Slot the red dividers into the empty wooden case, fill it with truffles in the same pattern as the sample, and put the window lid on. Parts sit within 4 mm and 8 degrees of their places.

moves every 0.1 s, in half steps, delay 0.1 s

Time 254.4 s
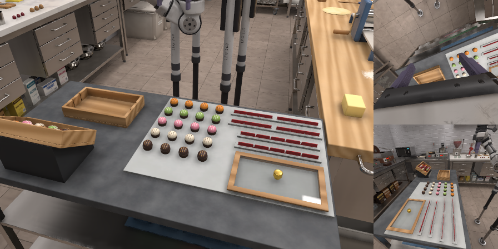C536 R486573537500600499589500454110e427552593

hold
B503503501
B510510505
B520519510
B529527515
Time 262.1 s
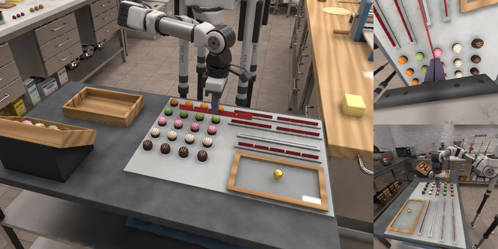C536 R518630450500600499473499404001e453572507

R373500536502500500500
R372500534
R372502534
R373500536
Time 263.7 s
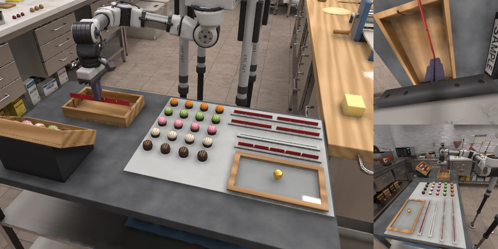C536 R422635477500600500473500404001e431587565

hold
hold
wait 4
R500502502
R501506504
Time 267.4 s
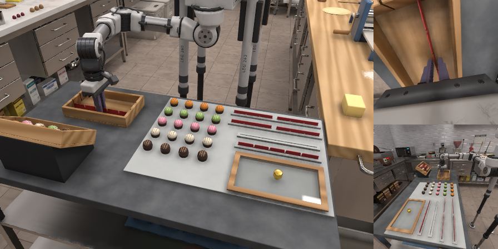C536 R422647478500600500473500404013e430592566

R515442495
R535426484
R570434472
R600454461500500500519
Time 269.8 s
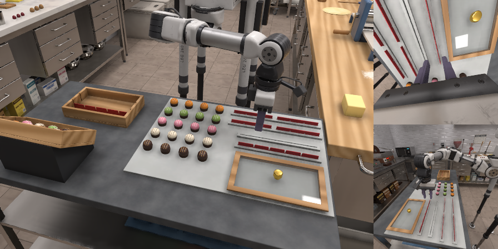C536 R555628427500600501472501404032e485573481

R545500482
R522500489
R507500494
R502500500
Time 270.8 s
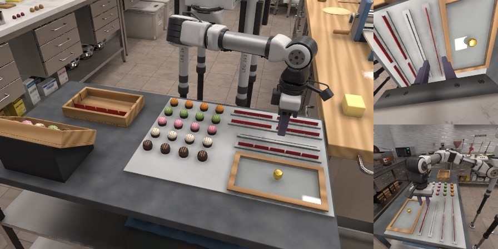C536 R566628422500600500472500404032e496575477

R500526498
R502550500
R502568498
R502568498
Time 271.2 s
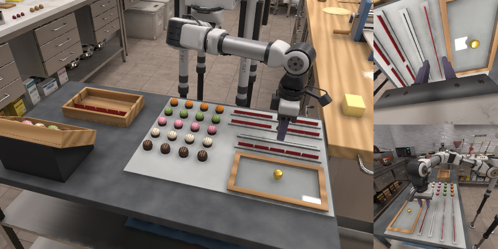C536 R567634422500600501472501404032e496577476

R500556500
R500536500498500500500
R500520498
R500508498
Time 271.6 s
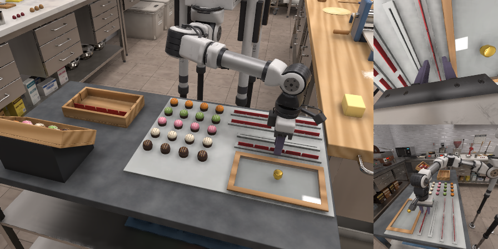C536 R567646422500600500472500404031e495583475

R500502500
R500500500500500500484
hold
hold
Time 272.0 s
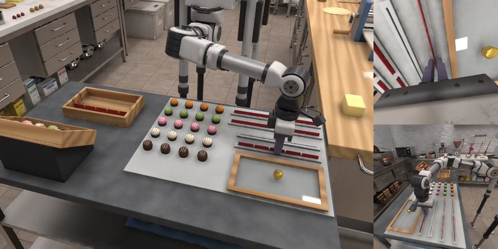C536 R567647422500600500472500404002e495583475

hold
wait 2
R500488500
R496472501
R485448505
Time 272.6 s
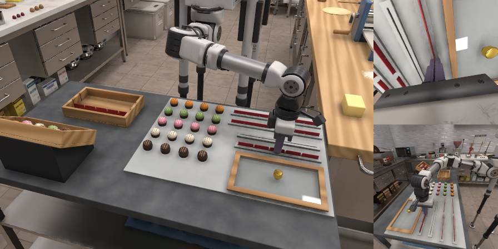C536 R567646422500600500473500404001e495583475

R467432516
R432436534
R402450546
R385470552
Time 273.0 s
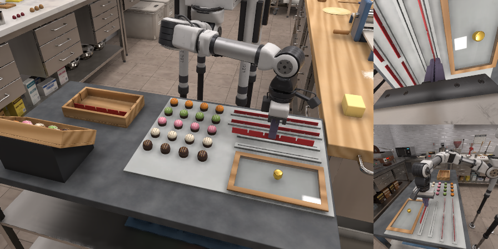C536 R556633427500600499472499404001e482574483

R379486556
R378494558
R378498558
R376502558504498501500
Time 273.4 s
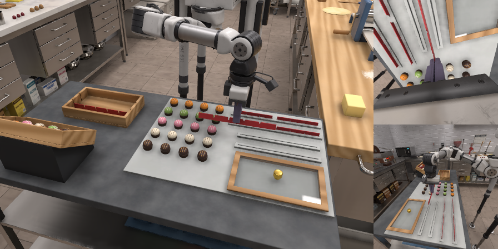C536 R530629439500600499472499404001e459572500

R376502558
R378502558502500500500
R378502558
R378502558
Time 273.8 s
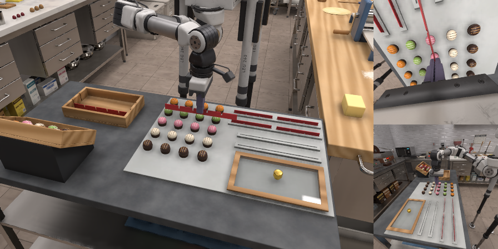C536 R506629450500600499473500404001e446573516

R378502558
R378500558
R378500558502500500500
R379500556
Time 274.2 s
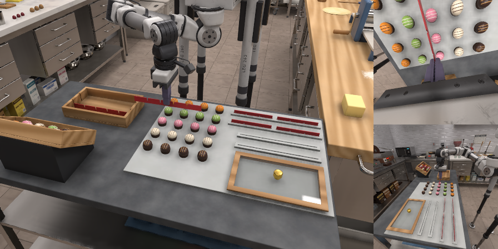C536 R476629465500600499473499404001e434578546

R379500556
R380502557
R380504557
R381510555
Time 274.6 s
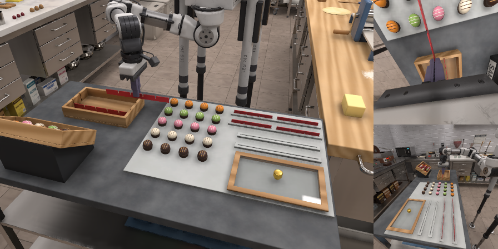C536 R450629477500600499473500404001e432583566

R387516554
R409524543
R437528530
R469524515
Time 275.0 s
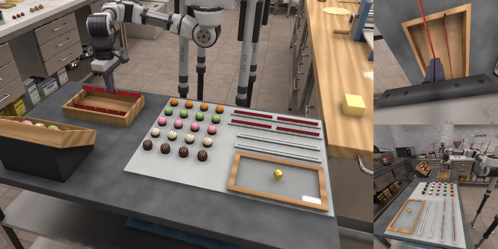C536 R428634488500600500473500404001e433587576

R489516505
R498508500
hold
hold
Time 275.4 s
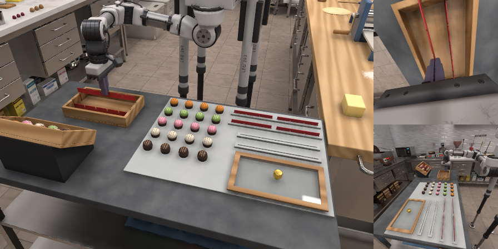C536 R425636489500600500473500404001e432588577

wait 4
R500502500
R502504500
R502506500
R500510500
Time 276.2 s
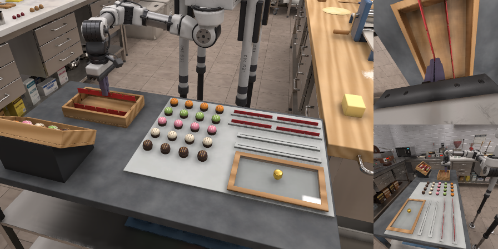C536 R425637489500600500473500404001e432589577

R500510500
R500510500
R500512500
R500512500
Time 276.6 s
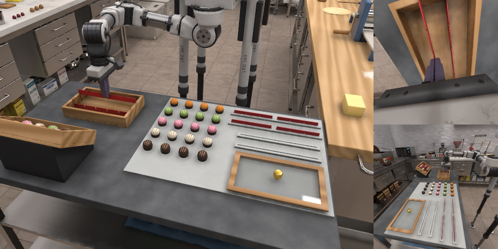C536 R426639489500600500473500404001e432589577

R500510500
R500510500
R500510500
R500512500
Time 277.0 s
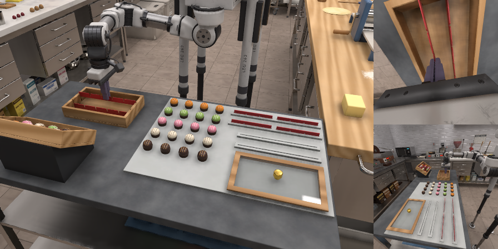C536 R426641489500600500473500404001e432591577

R500512500
R500510500
R500510500
R500510500
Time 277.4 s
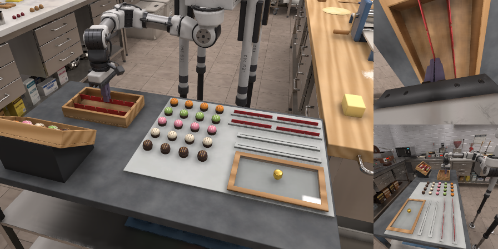C536 R426644489500600500473500404001e432592577

R500510500
R500510500
R500508500
R500504500502500500500
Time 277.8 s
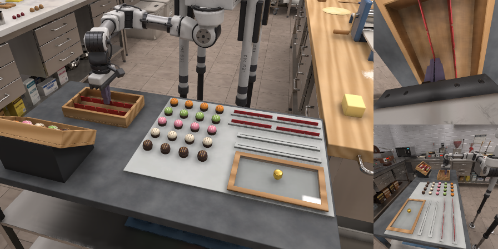C536 R426646489500600500473500404001e432593577

hold
hold
R500500500500500500512
hold
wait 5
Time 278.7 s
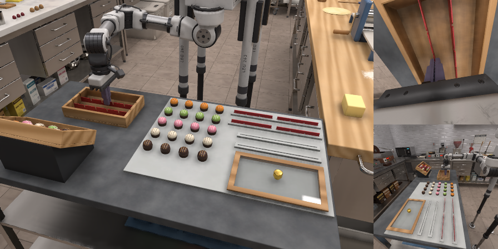C536 R426646489500600501473500404001e432593577

hold
hold
hold
hold
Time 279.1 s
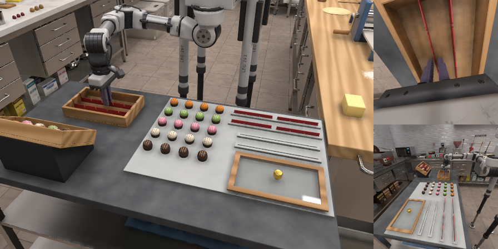C536 R426646489500600500473500404013e432593577

hold
R500484500
R503464497
R521442493e501480496
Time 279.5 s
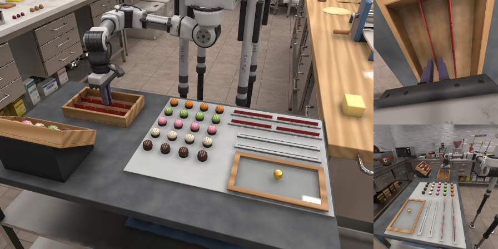C536 R426643489500600500473500404013e432591577

R546428488e501472487
R583440477e501468475
R612460469500500500519e500468463
R626480466e500472453
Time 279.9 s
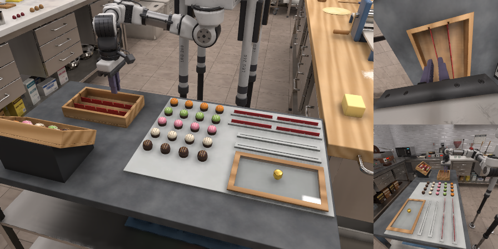C536 R439631485500600500473500404013e432586574

R630490467
R632496467
R631500465
R631502465
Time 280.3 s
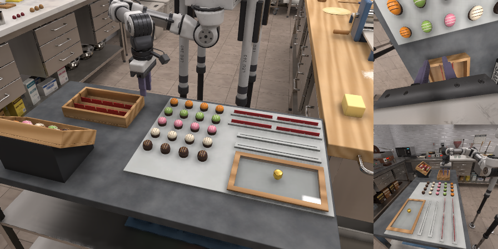C536 R471629477500600500473500404032e433579556

R631500465
R632500467498500500500
R632500467
R632500467
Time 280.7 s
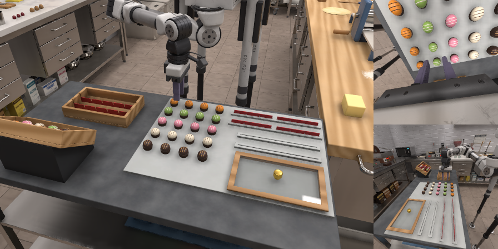C536 R500629470499600500473500404032e439573534

R631500465e551498380
R631502465e559514376
R631504465e571508384
R630508467e582494398
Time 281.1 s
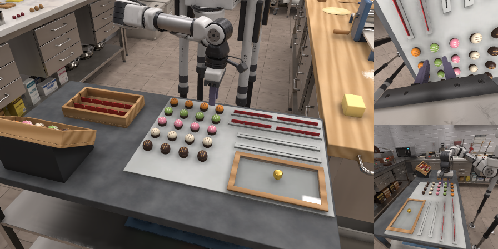C536 R525629463499600501472501404032e448573514

R624514468498500498500
R601522474
R574528482
R539524489
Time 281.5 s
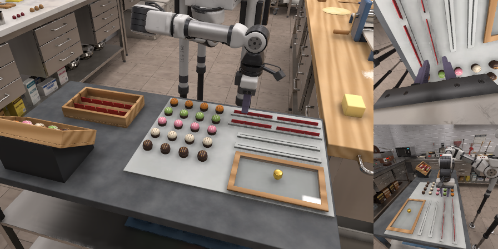C536 R551634457500600500472500404032e469572491

R515518495
hold
hold
hold
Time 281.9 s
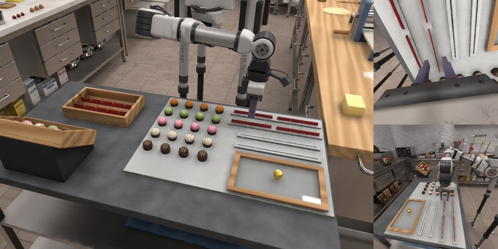C536 R553636456500600500472500404032e470573490

hold
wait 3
R500514500500500500484
R502528500
R504540501
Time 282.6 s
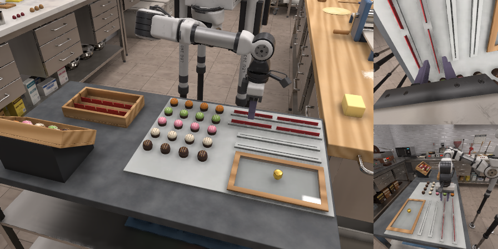C536 R553639456500600500472500404032e470575489

R504546501
R502536502
R502522502
hold
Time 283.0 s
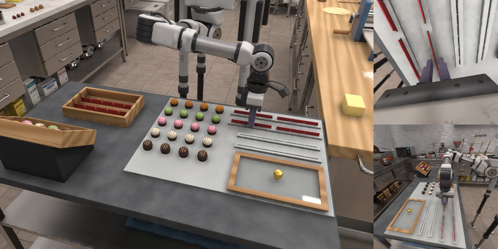C536 R553646456500600500472500404016e471577488

R500502500
R500500498500500500484
hold
R500500500
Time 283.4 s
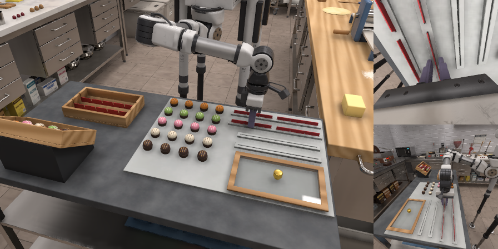C536 R553647456500600500472500404014e471578488

hold
hold
hold
R500488500
R498472500
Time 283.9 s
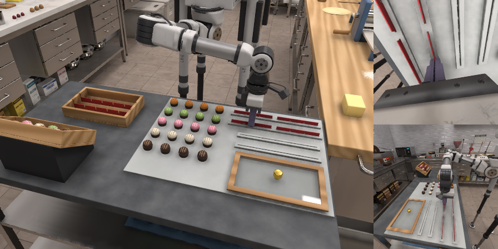C536 R554647456500600500473500404001e471578488

R486452503
R467436507500502500500
R432438515500516500500
R400450522500532500500e423506566
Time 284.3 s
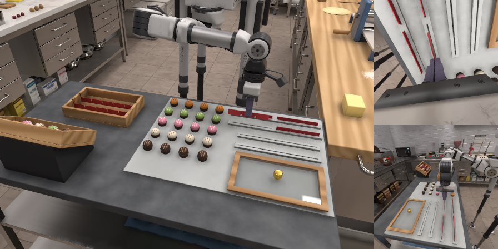C536 R545634458500600500468500405001e464572495

R381468526500538502500e415524576
R375484526502540502500
R373492528502540500500
R373496528500540500500
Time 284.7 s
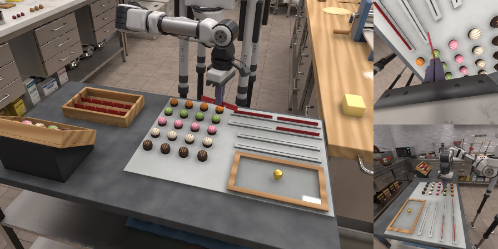C536 R522629463500600500444500417001e450575509

R373500528500540502500
R375502526500540502500
R375502526500540500500
R373500528502540500500
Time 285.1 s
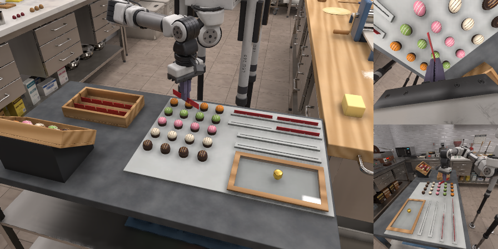C536 R491629470500600499420500440001e436577539

R373500528502540502500e486494595
R373500528500540502500e493492590
R373498526500540502500
R375500528500540500500
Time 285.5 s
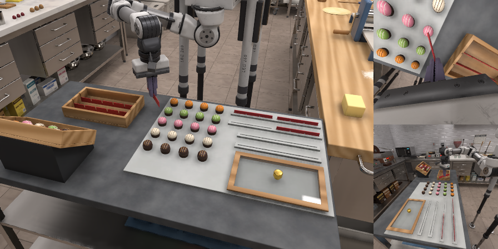C536 R467629475500600500407500464001e433577555

R375502528500540500500
R375500528500540502500
R375502526500540502500
R375504526500540502500
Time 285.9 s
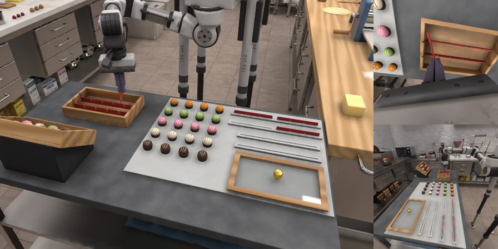C536 R439629481501600500400501494001e433578568

R379510525500538502500
R387516525500536502500
R410524520500528502500
R437528512498518502500
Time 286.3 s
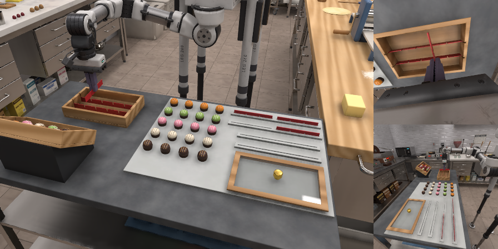C536 R414632487501600500403501522001e433580573

R466524503
R488514501
hold
R502502500
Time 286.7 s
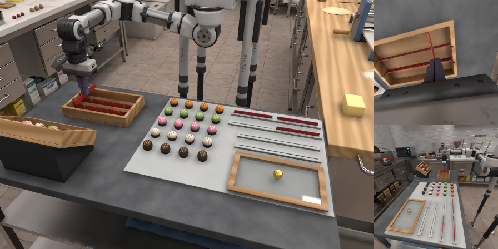C536 R407636488500600500404500527001e433583573

hold
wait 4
R500502500
R500506500
R498508502
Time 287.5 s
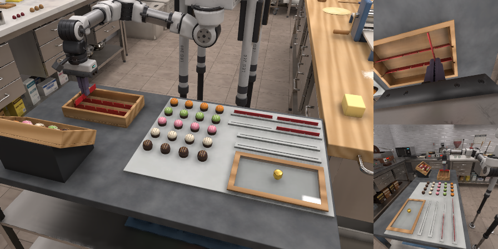C536 R407636488500600500404500527001e433583573

R498510502
R500510500
R500510498
R500510500
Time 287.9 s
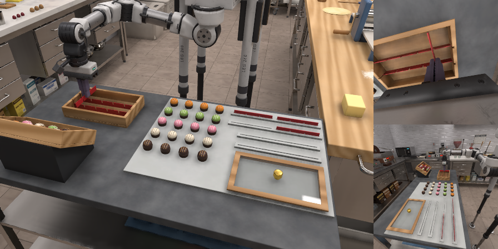C536 R407639488500600500404500527001e433584573

R500512500
R500512500
R500510500
R500510500
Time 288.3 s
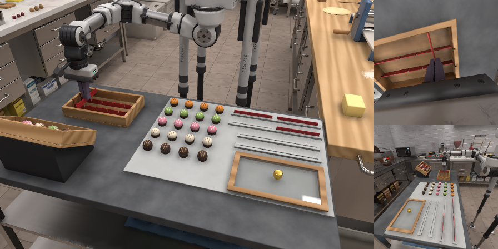C536 R407641488500600500404500527001e432585573

R500512500
R500512500
R500510500
R500510500
